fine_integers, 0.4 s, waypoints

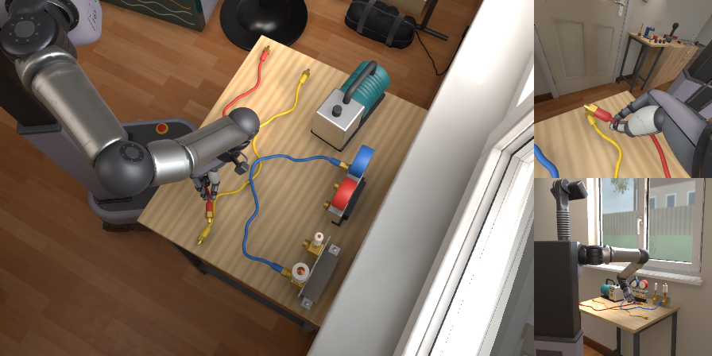R 314 -350 97, 1 -54 -84, -100 6 -5, 0, tips 12 30 106, 13 47 106, 6 37 54, -8 35 48. Base. Camera 441 -689 1101, 1 35 -94, 100 -9 -2
31380,-35020,9684,18306,-19769,5895,0,1248,3043,10571,1338,4693,10645,553,3685,5417,-837,3478,4835,0,0,0

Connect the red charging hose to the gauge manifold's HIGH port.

38030,-36131,10848,21931,-16687,6837,97,1548,6143,9171,1938,1593,9045,553,3785,5317,-834,3499,4825,12,-5,-2
